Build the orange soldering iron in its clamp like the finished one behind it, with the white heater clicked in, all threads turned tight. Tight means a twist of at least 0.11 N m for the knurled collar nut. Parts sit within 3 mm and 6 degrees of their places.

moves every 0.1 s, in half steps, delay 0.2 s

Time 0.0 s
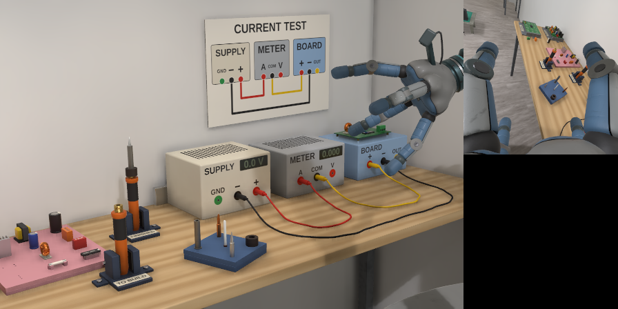C514 R561549513410540484500538593161t500407658i593500658m500593658r407500658e640495474

hold
R500494500
R500480500e500482500
R500464500e500464500
R500456500e500454500
R500458500e500456500
R500466500e499460502
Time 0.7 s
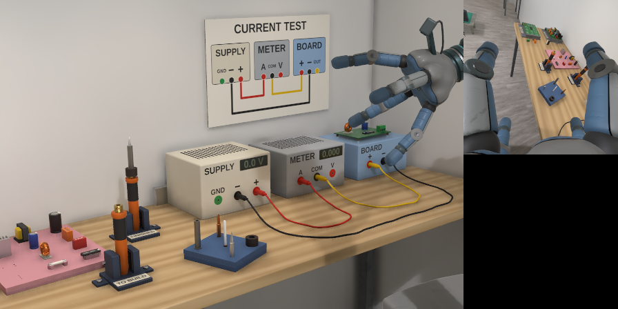C514 R561542512410540484500538593161t500407658i593500658m500593658r407500658e640489474

R500482500e499476502
hold
hold
hold
hold
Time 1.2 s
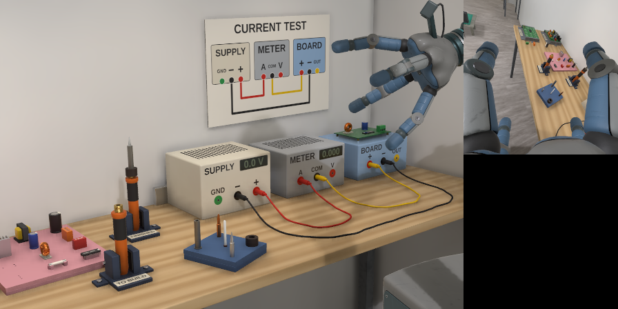C514 R561538513410540484500538593161t500407658i593500658m500593658r407500658e640483474

hold
B506500500
B519500500
B535500500
B547500500
B553500500
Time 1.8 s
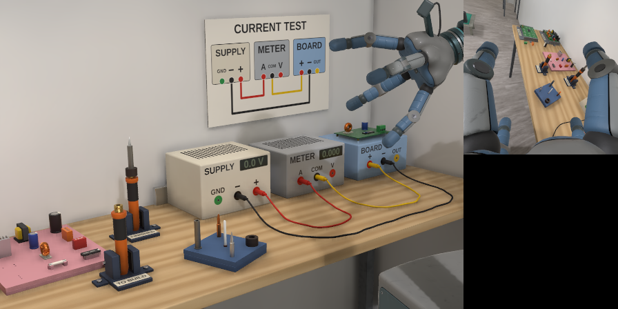C514 R559537520410540484500537593161t500407658i593500658m500593658r407500658e638483482

B555500499
B552500499
B543500500
B530500500
B515500500
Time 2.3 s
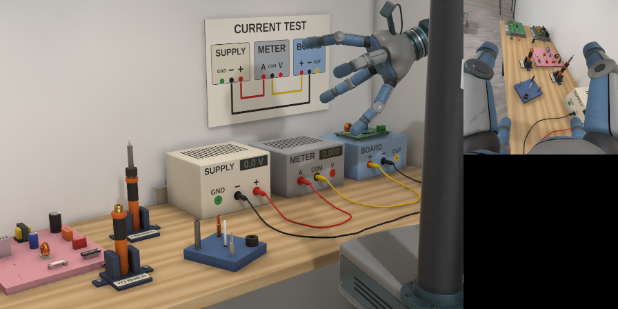C514 R551538547410540484500538593161t500407658i593500658m500593658r407500658e630483509

hold
hold
hold
hold
R492510508499504496500t500508500i492500500m500492500r508500500
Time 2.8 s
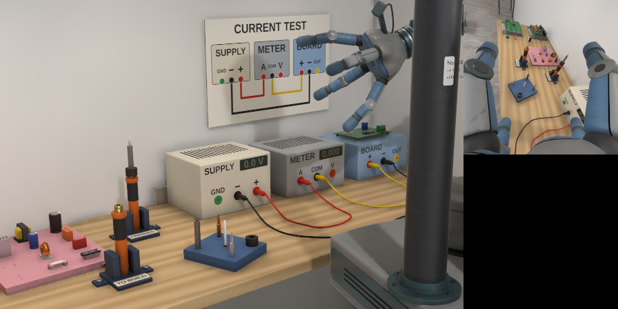C514 R550538550410540484500538593161t500407658i593500658m500593658r407500658e629483512

R483522516498508491500t500512500i488500500m500488500r512500500
R475534524497514487500t500511500i489500500m500489500r511500500
R469540529497518482500t500511499i490500499m500490499r510500499
R463548529498520479500t500511500i489500500m500489500r511500500
R457554527498522477500t500511500i489500500m500489500r511500500
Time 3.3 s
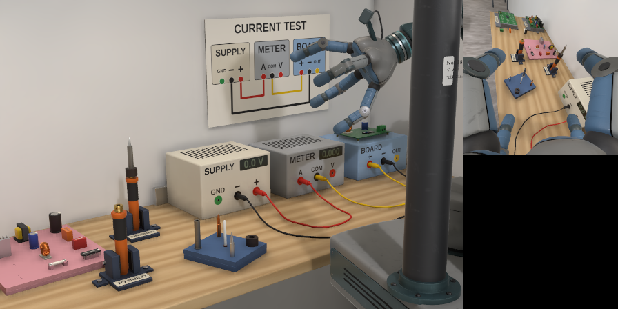C514 R545544555413548491512539591140t500421658i580500658m500580658r420500658e626483512

R454558524499522475500t500512500i489500500m500489500r511500500
R452560516501522473500t500511500i489500500m500489500r511500500
R445560505504520472500t500511500i489500500m500489500r511500500
R440560493506518473500t500512500i489500500m500489500r511500500
R435558480508512473500t500512500i489500500m500489500r511500500
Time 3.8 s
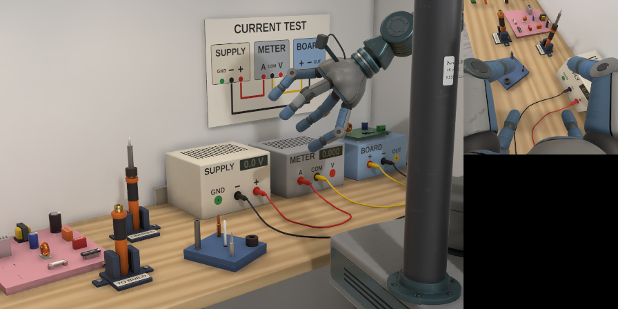C514 R533560561425566505536534587105t500440658i563500658m500563658r437500658e618481511

R433556471508508473500t500512500i488500500m500488500r512500500
R432552462508502471500t500512500i488500500m500488500r512500500
R431550458506498471500t500512500i488500500m500488500r512500500
R433548456502494469500t500513500i487500500m500487500r513500500
R437546459500494469500t500513500i487500500m500487500r513500500
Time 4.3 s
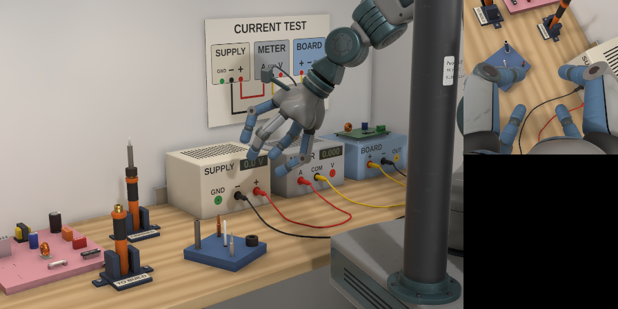C514 R516575553444582513547518586068t500459658i546500658m500546658r454500658e603481515

R444542463500494469500t500513500i487500500m500487500r513500500
R451540468498494468500t500513500i487500500m500487500r513500500
R460536472497494468500t500506499i487500499m500487499r513500499
R466530474495494467500i497500499m500497499r503500499
R473524472492496469500t500508496i489500495m500489495r511500495
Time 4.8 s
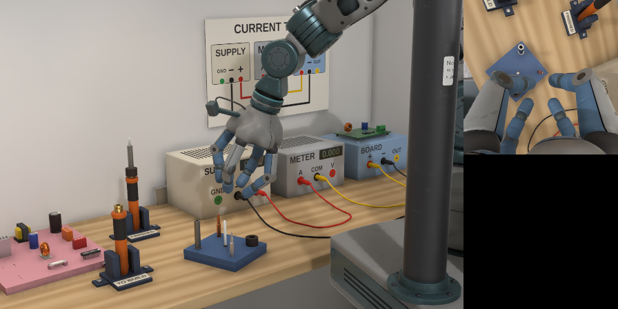C514 R503587544470595509546506589029t500479658i526500658m500526658r474500658e579484519

R478522473492498469500t500502500i495500500m500495500r505500500e428526507
R484518477493500473500t500505498i489500496m500489496r511500496
R489512478493500479500t500512494i479500489m500479489r521500489
R494506484494500484500t500500501i499500500m500499500r501500500
R497504489495498488500t500503499i495500498m500495498r505500498
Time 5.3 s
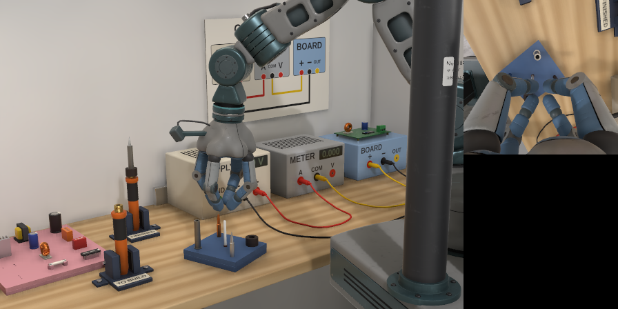C514 R498592537495600502545500589006t500487654i512500652m500512652r488500652e562490521

R500502494t500494503i507500504m500507504r493500504
Rt500494503i507500504m500507504r493500504
hold
hold
hold
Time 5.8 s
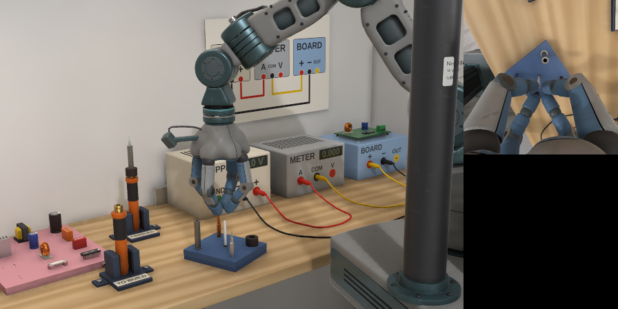C514 R498593535500600500544500590018t500481657i518500656m500518657r482500656e559491521

R504510499
R507520496
R507534496
R502542499
R502538501
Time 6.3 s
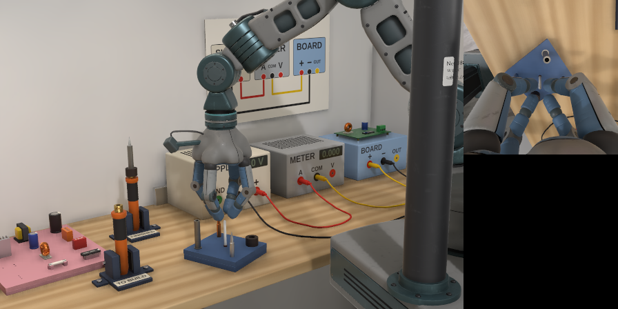C514 R499597535500600500544500590020t500481658i519500657m500519657r481500657e558492521

R500524500
R500512500
R500504500500500500500
R500500500
hold
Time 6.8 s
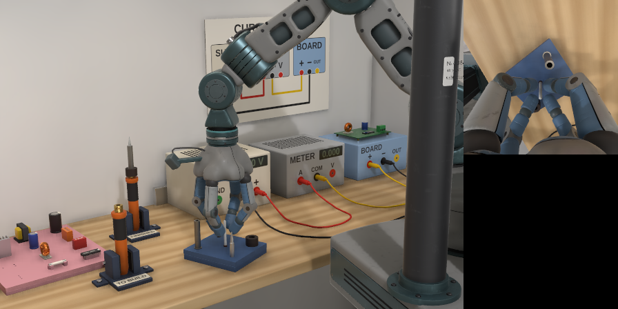C514 R499603535500600500544500590020t500481658i519500657m500519657r481500657e555494522

hold
Rt500505499i496500500m500496500r504500500
Rt500505499
Rt500505500i496500500m500495500r504500500
R500500500500502500500t500504500i496500500m500495500r504500500
Rt500504500i496500500m500495500r504500500
R500498500500500500500t500505500i496500500m500495500r504500500
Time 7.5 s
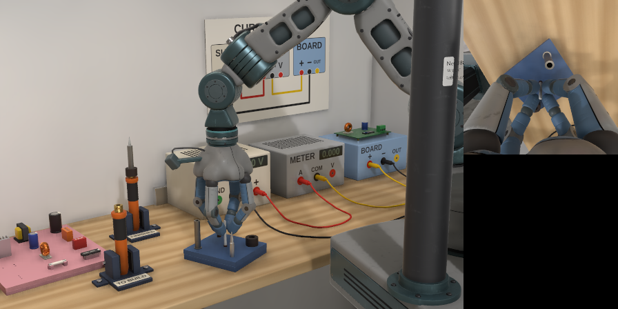C514 R499603535500600500544500590010t500486657i515500657m500515657r485500657e555493522

R500490500t500504500i495500500m500495500r505500500
R500480500t500505500i495500500m500494500r505500500
R500468500501500504500t500502499i494500499m500498499r506500499
R497458497502500509500t500505497i493500496m500492496r506500497
R490448493503500518500t500511493i484500490m500482489r517500489
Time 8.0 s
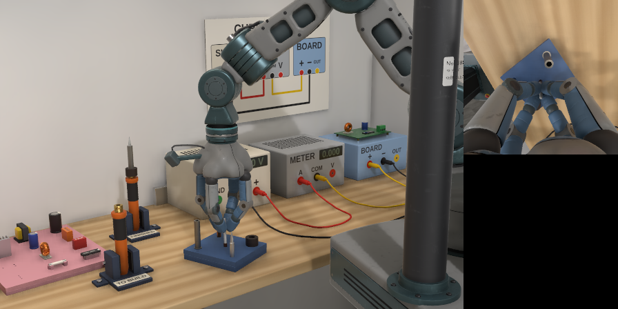C514 R499600535500600500545500589002t500490659i511500659m500511659r489500658e557492521

R480444488505500526500t500515491i479500486m500477485r522500485
R466438482505500533500t500514492i480500487r521500486
R455432477503500534500i481500488
R442432471500500529500
R433434467498498520500
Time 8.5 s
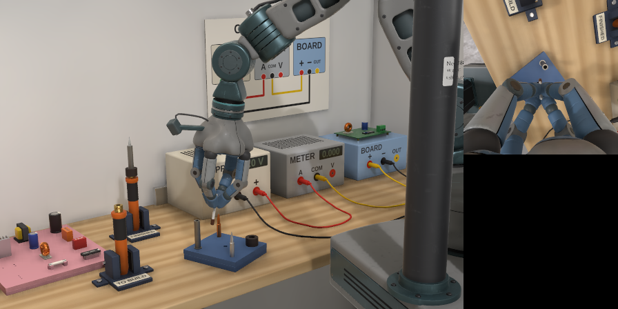C514 R493585532478597504544506590000t500491657i509500657m500509658r491500657e570486518

R423440462497498510500
R418446460494500498500
R413458461494500484500
R411468461495500474500
R417484462498500470500t500515491i478500486m499476484r523500484
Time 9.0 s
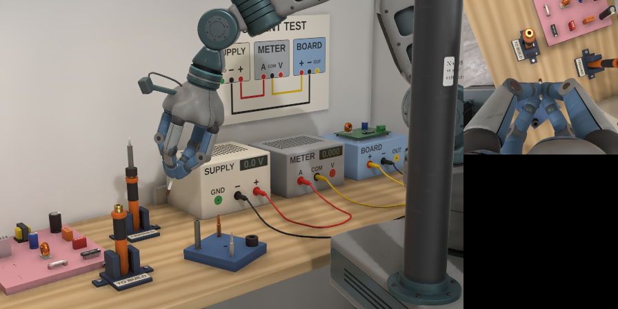C514 R474569522469595501543513589000t500491657i509500657m500509658r491500657e560487515

R428496467500498469500t500517490i476500484m499473482r526500482
R447506475501500473500t500518488i473500481m499471479r528500479
R460512480500500479500m499471479
R474510489500500485500t500516490i477500484m499474482r525500482
R485508494500500492500t500512493i481500488m499478486r520500487
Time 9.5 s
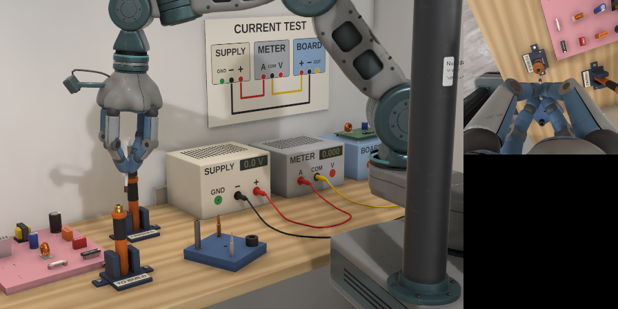C514 R456567514494600499544503590000t500492657i509500657m500509658r491500657e530496510

R493504496501500496500m499478486
Rm499478486
Rm499478486
hold
R500500500
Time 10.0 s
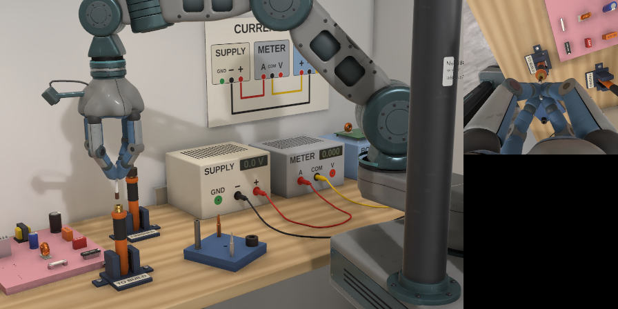C514 R453568513500600500545500590000t500491657i509500657m500509658r491500657e525499509

R500502500502500501500
R500506500507500498500e496510486
R500508500509500498500e490514483
R502510501t500513492i480500487m499477485r522500485e496506491
R502510501t500512493i482500488m499478486r521500486
R502510501m499478486
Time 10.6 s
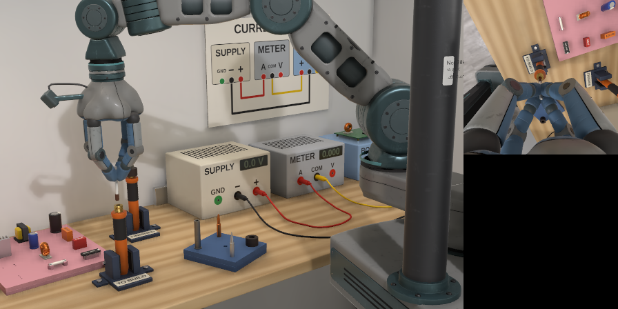C514 R453569513501600503545496589000t500491657i509500657m500509658r491500657e524500507

R500510500m499478486
R500510500m499478486
R500510500m498478486
R500510500i482500489m498478486
R500508500m498478486
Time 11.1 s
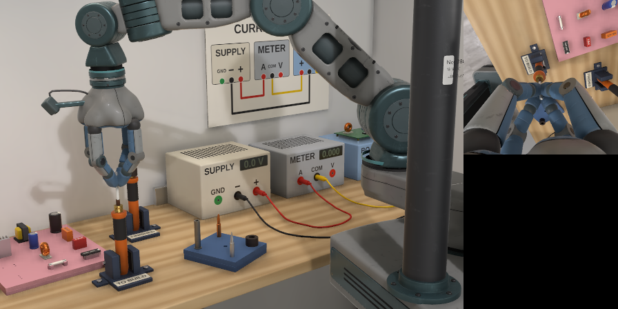C514 R453572513501600504545496589000t500491657i509500657m500509658r491500657e524501507

Rm498478486
Rm498478486
Rm498478486
Rm498478486
Rm498478486
R500504500m498478486
R500510500m498478486
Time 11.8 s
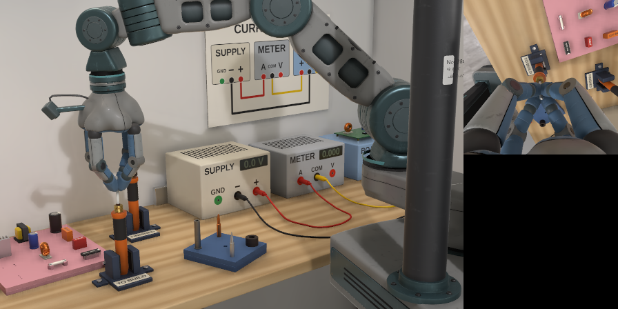C514 R453573513501600504545496589000t500491657i509500657m500509658r491500657e524501507

R502512501m498478486
R502514501t499513493i480500488m498477485r523500485
R500520500t499515492i478500486m498474482r525500482
R500524500t499517491i475500484m498472480r528500480
R499526502t500519488i472500480m500471479
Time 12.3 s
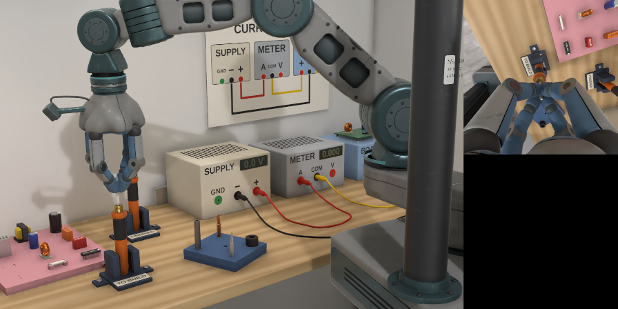C514 R453574513500600504545496589000t500491657i509500657m500509657r492500657e524501508

R498502501500500500500r527500481
R499502502501500498500
hold
hold
hold
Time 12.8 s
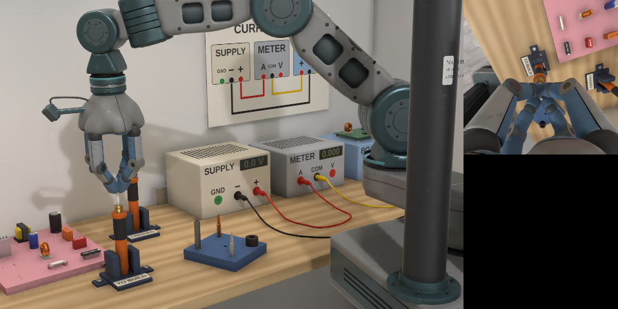C514 R453574513501600504545496589000t500492657i509500657m500509657r491500657e524501507

hold
R499502502
R499500502499500498500
R499496502
hold
Rt500517490i475500483m500473482r525500483
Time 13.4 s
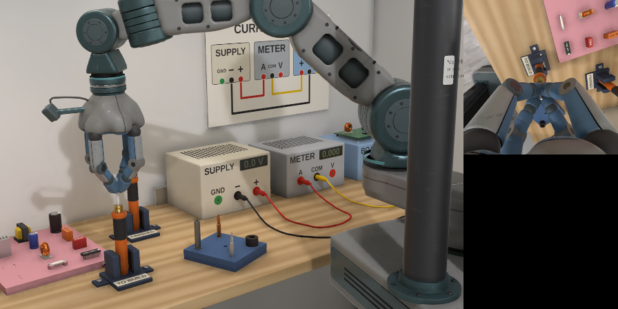C514 R453574513502600503544496590000t500492657i509500657m500509657r491500657e524502507

Rt500519488i473500480m500471479r528500480
Ri472500481
hold
R500500500
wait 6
Rt500518488i473500481m500472479r527500480
Rt500512492i481500487m500480486r519500487
R502498501t500502498i496500497m500495497r504500497
R501496502500502500500t500496500i504500500m500504500r496500500
Rt500494500i506500500m500506500r494500500
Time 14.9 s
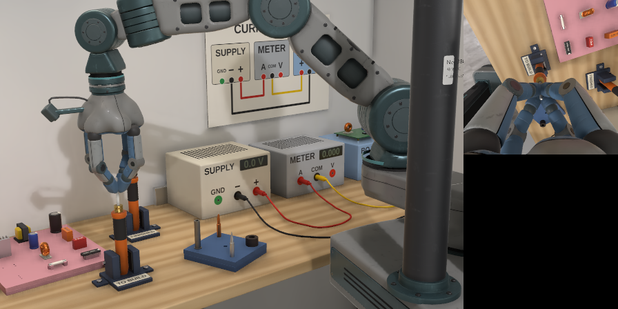C514 R453574513502600503545496589000t500491656i509500657m500509657r491500657e524501507

R500494500500500500500t500493500i508500500m500508500r493500500
R500486500t500489500i511500500m500511500r489500500
R501474498499498502500t500492501i508500501r492500501
R504458499501498504500t500496501i504500501m500504501
R512454503501496511500m500501500r499500500
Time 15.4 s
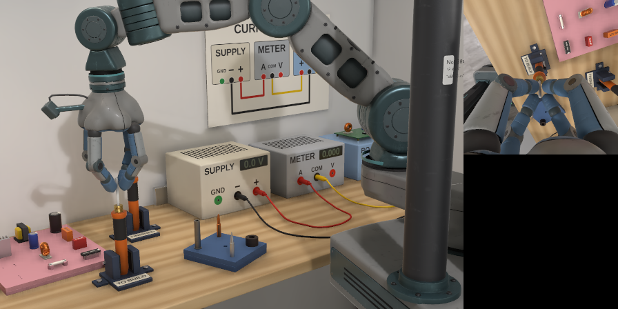C514 R453572513502600503545496589022t500480657i520500657m500520657r480500657e524501507

R530466511500494521500t500501500
R550486520500492529500i499500500m500499500
R566506523499488533500r501500500
R573524521502484532500
R579540520505480526500t500501500
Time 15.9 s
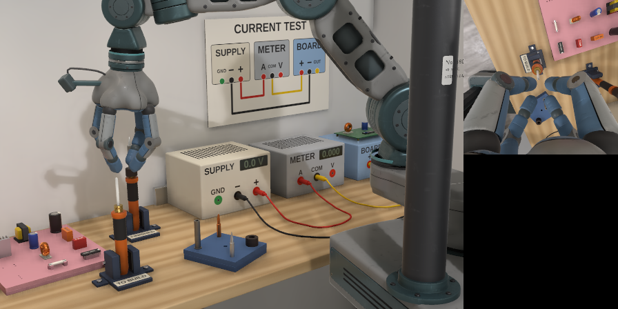C514 R460564516484599504540503592025t500478657i522500658m500522657r478500657e545491512

R583548521507478521500i499500500m500499500
R586554520508476508500
R582558517509476496500
R577558513507478483500
R571556512504480472500
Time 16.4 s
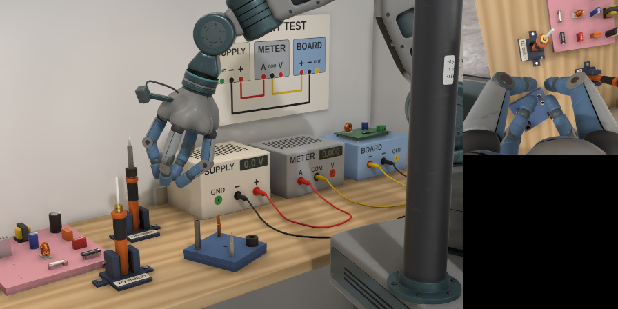C514 R481576521467594504521503598023t500479657i521500658m500521658r479500657e569486514

R560550507500484469500
R551544502498486468500
R542534497497490472500
R532526497496494478500
R522518496496496484500
